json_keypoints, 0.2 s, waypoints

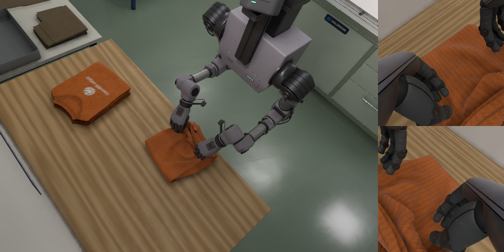R 268 -73 81, -10 15 -98, 96 29 -5, 14, tips 15 32 125, 22 61 125, 5 61 125, -12 62 122, -31 62 110. L 273 77 82, -10 -16 -98, -96 29 5, 14, tips 15 -32 124, 22 -61 126, 5 -61 125, -12 -62 122, -31 -63 109. Base. Camera 923 413 1362, -45 -31 -84, -74 65 16
{"right": {"points": [280.2, -91.4, 198.7, 251.8, -77.7, 81.7, 284.2, -68.0, 79.8], "thumb": [15.2, 32.4, 124.6], "index": [21.7, 61.4, 125.5], "middle": [5.0, 61.3, 125.0], "ring": [-12.1, 61.7, 122.0], "little": [-31.3, 62.4, 109.6]}, "left": {"points": [285.1, 96.2, 200.2, 256.5, 81.5, 83.4, 288.7, 71.8, 81.6], "thumb": [15.1, -32.5, 124.2], "index": [21.7, -61.2, 125.7], "middle": [5.0, -61.1, 125.3], "ring": [-12.1, -61.9, 121.9], "little": [-31.4, -62.7, 109.5]}, "base": [0.0, 0.0, 0.000]}

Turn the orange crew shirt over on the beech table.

{"right": {"points": [285.5, -91.2, 198.5, 256.7, -74.6, 82.0, 288.8, -65.5, 80.1], "thumb": [15.3, 32.5, 124.7], "index": [21.7, 61.2, 124.7], "middle": [5.0, 60.7, 124.7], "ring": [-11.6, 61.7, 122.0], "little": [-31.4, 63.0, 109.6]}, "left": {"points": [289.7, 96.4, 200.4, 261.0, 79.0, 84.0, 293.3, 69.9, 82.2], "index": [21.8, -61.1, 125.7], "middle": [5.0, -61.7, 125.4], "ring": [-12.5, -61.8, 121.9]}}
